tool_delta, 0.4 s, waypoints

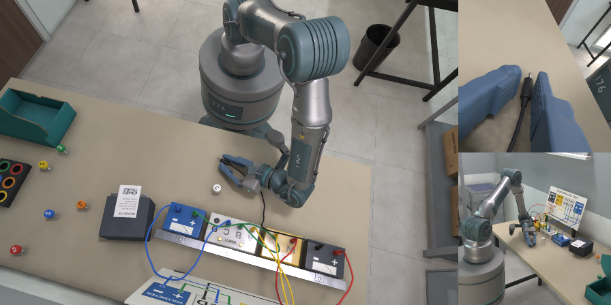R 23 811 350, -76 39 52, 51 -13 85, 17. Base. Camera 830, 4 91 42, 100 -4 0

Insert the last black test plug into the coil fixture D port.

R497500502500500500490 B500500500
